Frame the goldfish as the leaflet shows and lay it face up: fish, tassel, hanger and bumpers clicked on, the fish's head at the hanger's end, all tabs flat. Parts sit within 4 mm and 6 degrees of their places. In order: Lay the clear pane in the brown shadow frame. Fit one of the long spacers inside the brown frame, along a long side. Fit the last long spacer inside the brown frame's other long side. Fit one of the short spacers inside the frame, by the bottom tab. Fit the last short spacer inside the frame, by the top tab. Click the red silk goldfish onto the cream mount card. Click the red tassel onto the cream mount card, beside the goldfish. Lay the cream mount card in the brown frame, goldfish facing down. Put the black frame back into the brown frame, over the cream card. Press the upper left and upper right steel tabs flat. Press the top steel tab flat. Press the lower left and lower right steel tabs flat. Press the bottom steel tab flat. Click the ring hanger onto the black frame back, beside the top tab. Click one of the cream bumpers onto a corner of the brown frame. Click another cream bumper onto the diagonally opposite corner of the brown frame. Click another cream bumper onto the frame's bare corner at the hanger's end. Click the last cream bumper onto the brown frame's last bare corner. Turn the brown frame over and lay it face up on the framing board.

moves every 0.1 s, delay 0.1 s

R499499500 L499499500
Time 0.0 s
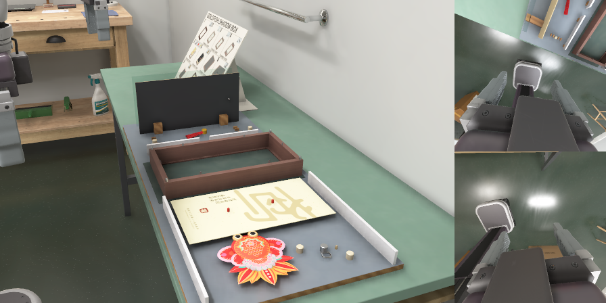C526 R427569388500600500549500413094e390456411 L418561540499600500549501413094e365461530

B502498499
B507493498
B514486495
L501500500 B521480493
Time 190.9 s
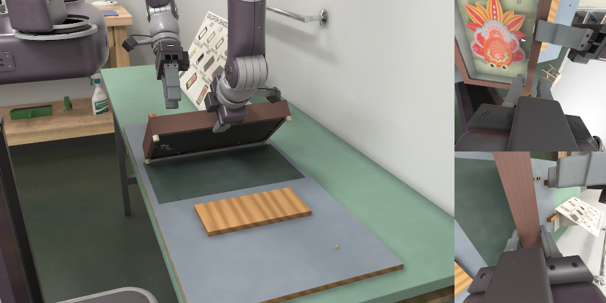C526 R496597486475567570476426562041e500490444 L470588485514573433524432431033e443480525

hold
hold
L499506493
L500513486501499500500e508511489
L501513487e510510489
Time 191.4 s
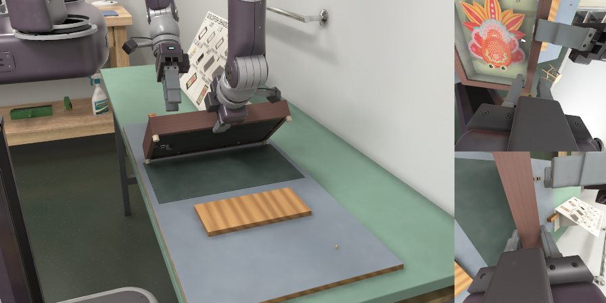C526 R496597486475567570476426563041e500490444 L471590483514573433524432431033e443481524

L501509491
L501505495
L500502498
L500502498
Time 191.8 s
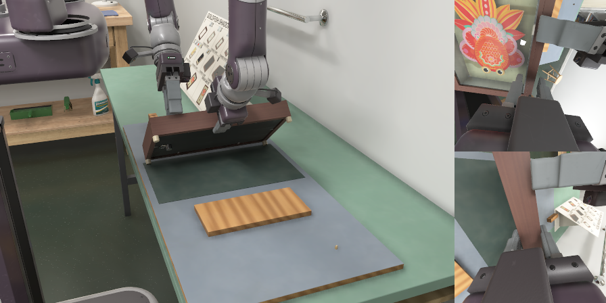C526 R496597486475567570476426562041e500490444 L471593480514574434525433431032e446484520

L500502498500500499468
hold
hold
hold
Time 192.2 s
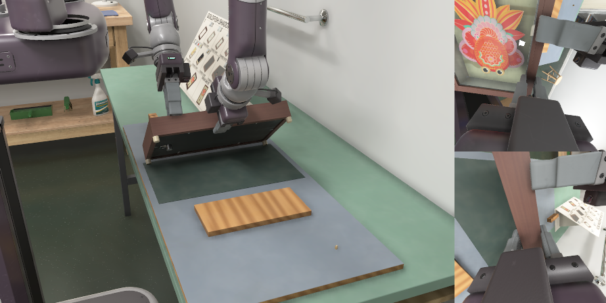C526 R496597486475567570476426563041e500490444 L472593479515574434525433431017e446484520

R497500502498502501524
L499501499
L499501499
hold
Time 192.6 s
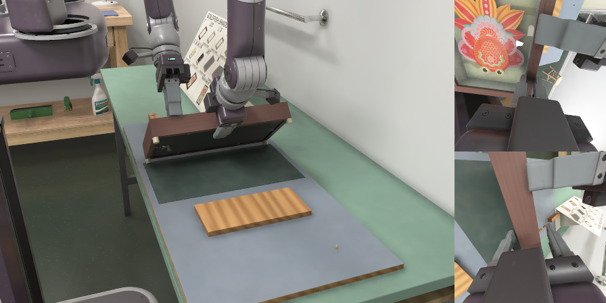C526 R496598486475567570477426564065e500490444 L472594479515574434526433430018e446484520

R500497497
R506488482498500499500
R512479465496500498500
R516481454493500497500 L501502496502501501500
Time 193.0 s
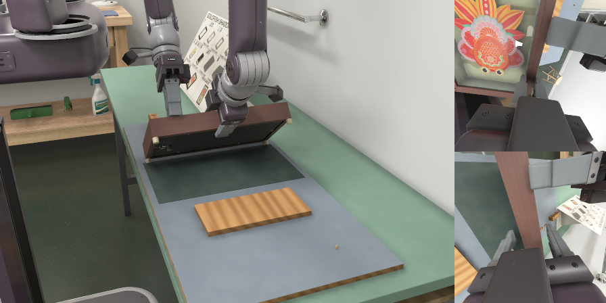C526 R499593479477570567477429566065e499485439 L472594479515574434525433430018e446485520

R518489449490500497500 L502505491506501502500
R520492447489500496500 L504509486510501503500
R520493446488499496500 L505512483512500504500
R519493446488499496500 L506514481514500505500
